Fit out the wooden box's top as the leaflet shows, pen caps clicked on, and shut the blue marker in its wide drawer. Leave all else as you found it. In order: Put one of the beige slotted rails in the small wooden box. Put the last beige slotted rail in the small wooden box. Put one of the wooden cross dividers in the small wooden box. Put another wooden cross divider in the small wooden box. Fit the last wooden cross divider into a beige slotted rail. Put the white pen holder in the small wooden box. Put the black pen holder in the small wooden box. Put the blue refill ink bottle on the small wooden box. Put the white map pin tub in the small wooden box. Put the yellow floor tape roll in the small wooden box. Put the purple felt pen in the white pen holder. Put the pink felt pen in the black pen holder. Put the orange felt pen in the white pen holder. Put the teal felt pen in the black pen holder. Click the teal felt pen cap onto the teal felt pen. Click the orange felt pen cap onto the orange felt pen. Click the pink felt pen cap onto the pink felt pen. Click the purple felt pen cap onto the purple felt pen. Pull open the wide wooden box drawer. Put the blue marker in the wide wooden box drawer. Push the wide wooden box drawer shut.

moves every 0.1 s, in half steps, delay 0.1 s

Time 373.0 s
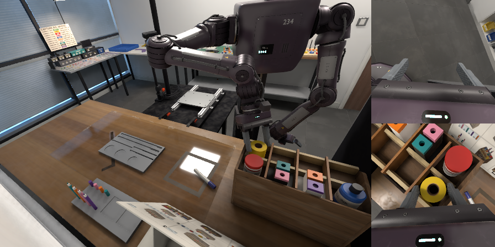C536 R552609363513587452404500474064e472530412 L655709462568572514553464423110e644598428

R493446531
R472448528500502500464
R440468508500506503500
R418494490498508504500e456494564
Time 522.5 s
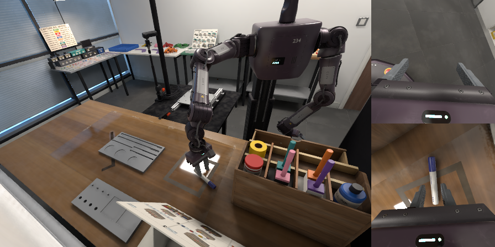C536 R502651372511598486422500438035e511554451 L692736503568572514553464423110e682626469

hold
hold
hold
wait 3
R503504500
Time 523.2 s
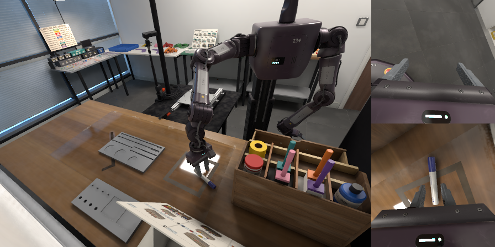C536 R502652373511598486421499438035e511554451 L692736504568572514553464423110e682626469

R501514499501498499500
R501524499
R506532497
R506530497
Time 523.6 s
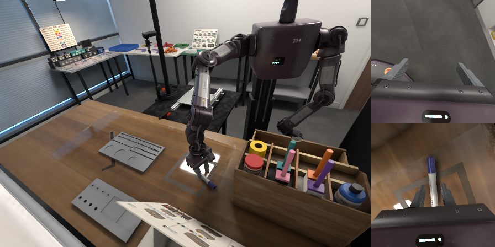C536 R502656372511598487422501437035e513556449 L692736504568572514553464423110e682626469

R506524500
R504514502
R504508502
hold
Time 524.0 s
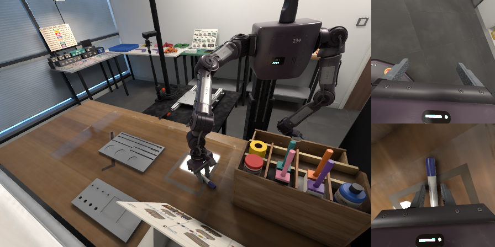C536 R502661371511598487422501438035e515560447 L692736504568572513553464423110e682626469

hold
R503496503499500501466
hold
hold
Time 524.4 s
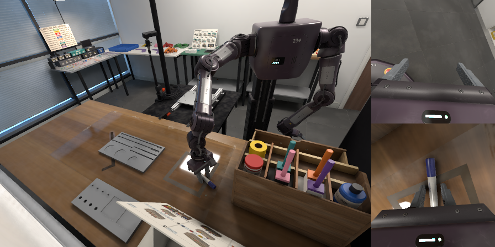C536 R502661371511598486422500438035e515560447 L692736504568572514553464423110e682626469

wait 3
R503498503
hold
hold
R503484503
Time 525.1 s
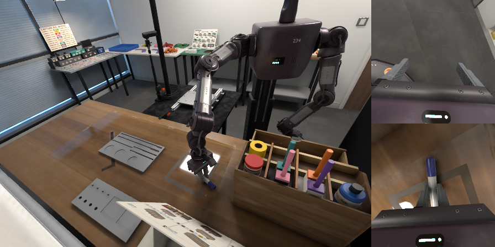C536 R502661371511598486422500438017e515560448 L692736504568572514553464423110e682626469

R503468503
R504442510500498500500
R510422523501496501500
R523412541500492500500
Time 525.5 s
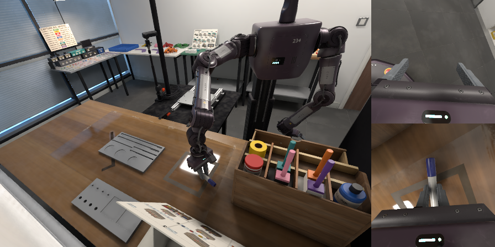C536 R502655372511598486422500437017e512556450 L692736504568572514553464423110e682626469

R535414557501490499500
R545422565501492499500
R556428565503492500500
R568432560503490500500
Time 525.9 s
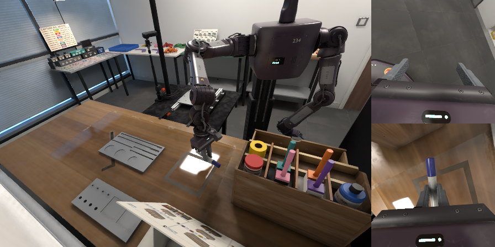C536 R509637382512598486426499433017e502545463 L692736504568572513553464423110e682626469

R577436552501488499500
R584442543501490499500
R593448534501490499500e504478502
R599454523501490499500
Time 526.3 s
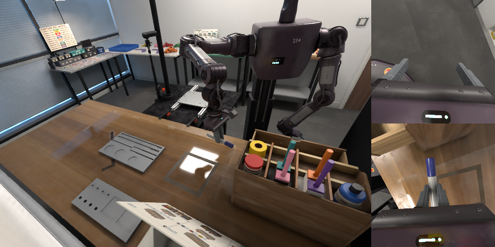C536 R525623394512598488432500427017e498541473 L692736504568572513553464423110e682626469

R604460511501488501500
R606466498500488500500
R608474488501490499500
R607480479501490499500
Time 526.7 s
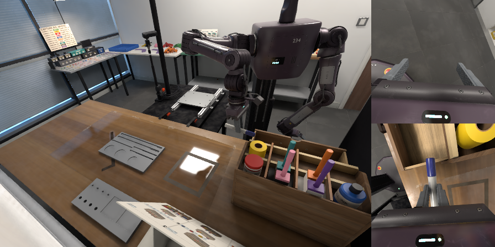C536 R547614396513599489438500421017e502536467 L692736504568572514553464423110e682626469

R605486470500490500500e557474435
R602492464499490499500
R598496457499492499500
R589502455500492500500
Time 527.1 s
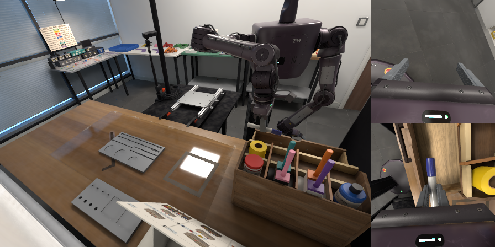C536 R567611390514599491444500417017e514531453 L692736504568572514553464423110e682626469

R577504457497492500500
R555506469497492500500
R531506483
R512502495499498499500
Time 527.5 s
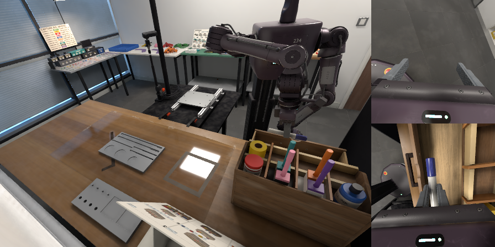C536 R586612380514599492450500414017e528531442 L692736503568572514553464423110e682626469

hold
R499498501
hold
R501502501
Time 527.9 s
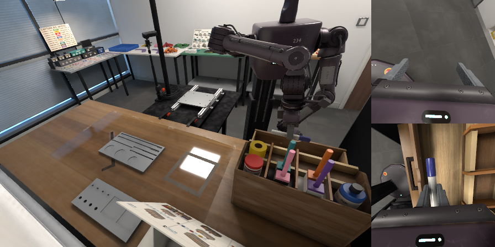C536 R588613379515598491450500413017e529531441 L692736504568572513553464423110e682626469

R500508503
R497518506
R497534506
R497548503
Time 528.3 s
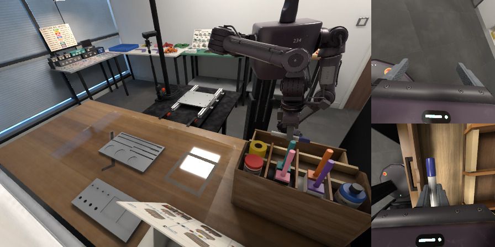C536 R588615379515598491450500413017e529532441 L692736504568572514553464423110e682626469

R499554501
R500556503
R503554503
R500550503
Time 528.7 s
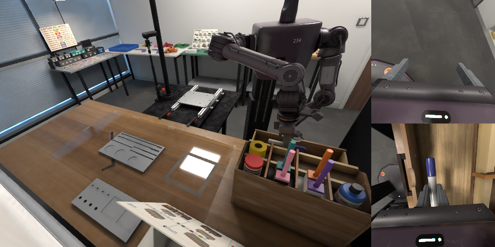C536 R587625379515598491450500413017e529538439 L692736504568572514553464423110e682626469

R500540503
R501530501500500500500
R501518501
R500512503
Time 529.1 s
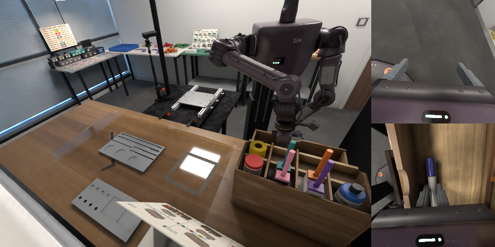C536 R587636379515598491450500413017e530543437 L692736504568572513553464423110e682626469

hold
hold
R500498503
hold
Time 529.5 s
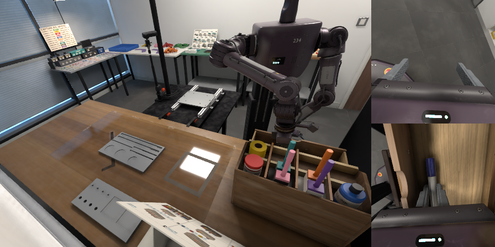C536 R587637379515598491450500413017e530544437 L692736504568572513553464423110e682626469

hold
hold
R501498501500500500510
hold
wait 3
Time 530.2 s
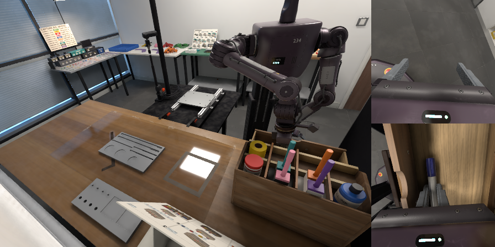C536 R588637379515598492450500413017e530544437 L692736504568572514553464423110e682626469

hold
R498494504
R497484506
R494466505
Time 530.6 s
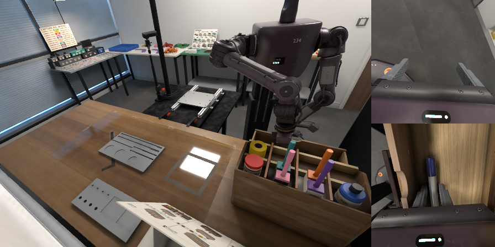C536 R587637379515598492450500413027e530544437 L692736504568572514553464423110e682626469

R491438508
R488414511499500501500
R487400512497500503500
R502406517493500504474
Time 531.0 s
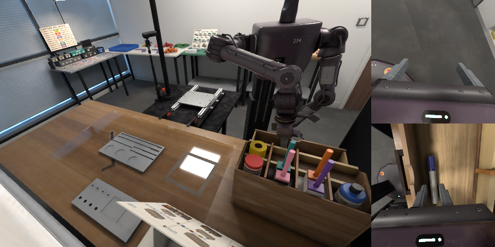C536 R585624380515598491450499413027e527538440 L692736504568572514553464423110e682626469

R533430527481500512500
R560464540472498517500
R575498551469498520500
R575520559468500518500e556480476
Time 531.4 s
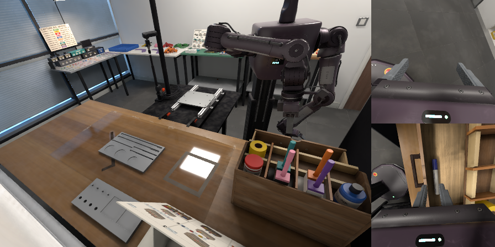C536 R591609386508597478451484414027e527529443 L692736504568572514553464423110e682626469

R567534566467500517500e581468476
R552540566468500518500e602464475
R535540560471500516500e616466482
R520534546477500513500e608468491
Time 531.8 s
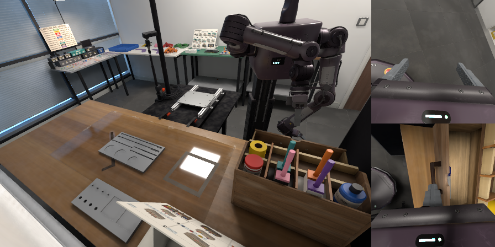C536 R606616399494589454456457421000e544523438 L692736504568572514553464423110e682626469

R507522526484500509500e579480498
R500512508490500507500e544490501
Re517498501
R496500501
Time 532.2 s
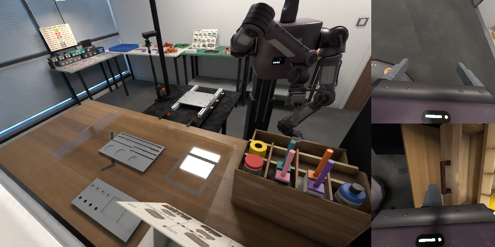C536 R609622405488581443460443428000e562518437 L692736504568572514553464423110e682626469

hold
hold
hold
hold
R497500503
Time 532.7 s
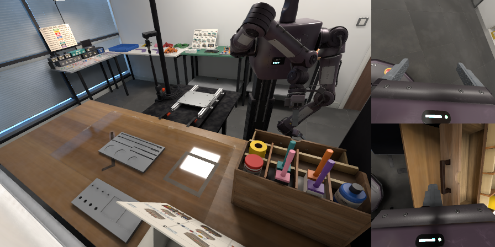C536 R608622405487581442460443428000e563518437 L692736504568572514553464423110e682626469

R496500504
hold
hold
hold
R499504499
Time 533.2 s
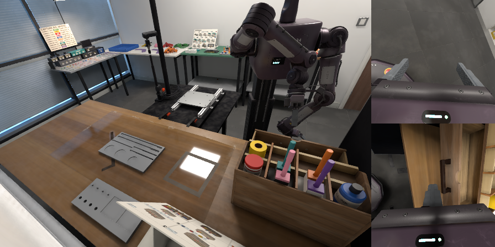C536 R608622405487581443460443428000e562518437 L692736504568572514553464423110e682626469

R499508496
R496516490
R495524486
R495530483
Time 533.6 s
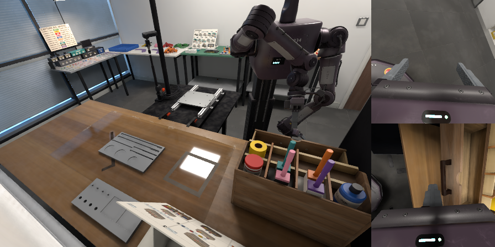C536 R607625403487581443460443428000e562519436 L692736504568572514553464423110e682626469

R495532480
R493526474499502499500
R487518471
R482508468
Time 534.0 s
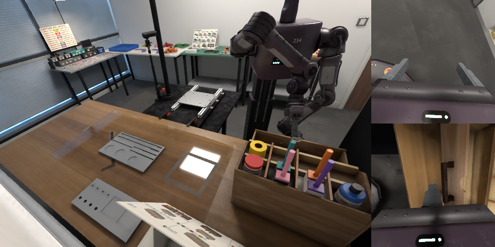C536 R606631397487581442459443429000e562524434 L692736504568572514553464423110e682626469

R478502463
R474498456
R467498449e471498504
R463498441e467504503
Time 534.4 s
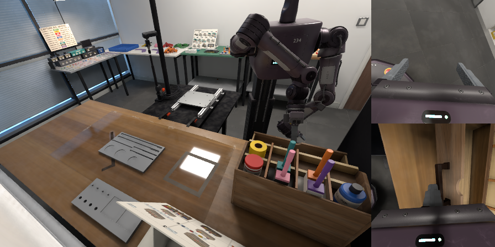C536 R601632388487581442459443429000e557525434 L692736504568572513553464423110e682626469

R462498440e456522499
R465498443e455530498
R469498450e458534498
R475498461e472524499
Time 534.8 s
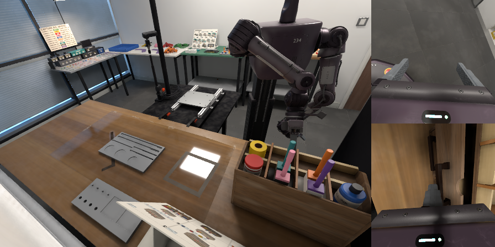C536 R593632375487581443459443429000e549528434 L692736504568572514553464423110e682626469

R482498474e489512499
R490498482
R493498490
R495498491
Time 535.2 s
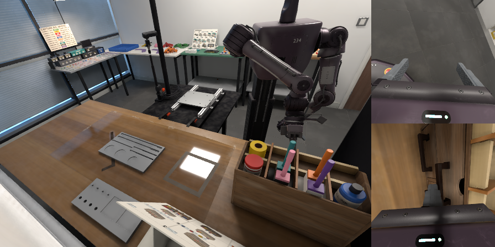C536 R590632369487581443459443429000e544531434 L692736504568572514553464423110e682626469

R495498491
R496498496
R497498497
hold
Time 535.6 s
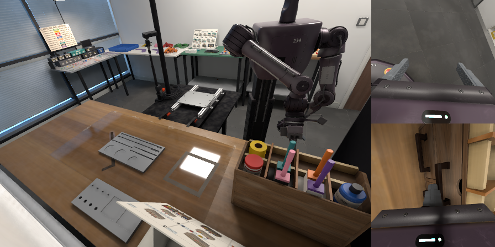C536 R589632367487581443459443429000e544532434 L692736504568572513553464423110e682626469

hold
R500488506
R503474516
R511452533
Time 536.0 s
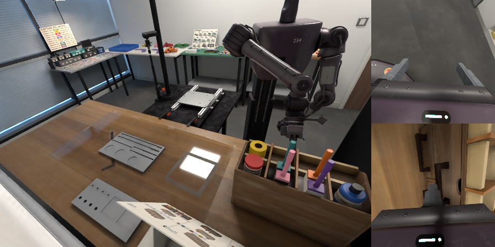C536 R589631368487581443459443429000e544531434 L692736504568572514553464423110e682626469

R517436549
R517430555
R517434552501500501540
R512450537501500501540
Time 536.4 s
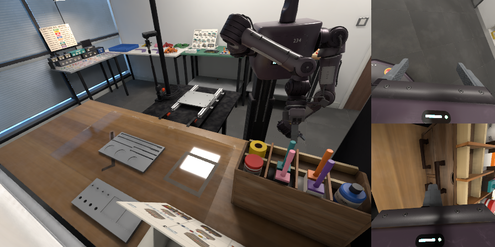C536 R592617378487581442459443429000e542524438 L692736504568572513553464423110e682626469

R509470522500500500540
R504486510500500500540
R501494504500500500538
hold
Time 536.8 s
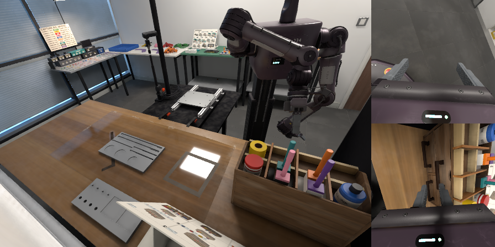C536 R594612382487581442460443429034e542519441 L692736504568572514553464423110e682626469

hold
hold
hold
hold
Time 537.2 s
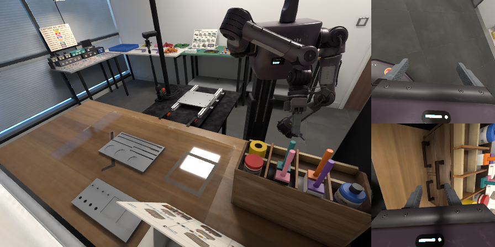C536 R594612382487581442460443429050e542519441 L692736504568572513553464423110e682626469

hold
hold
hold
hold
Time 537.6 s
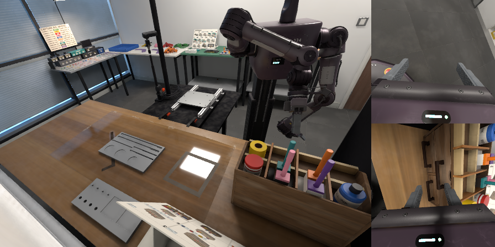C536 R594612382487581442460443429050e542519441 L692736504568572514553464423110e682626469

done
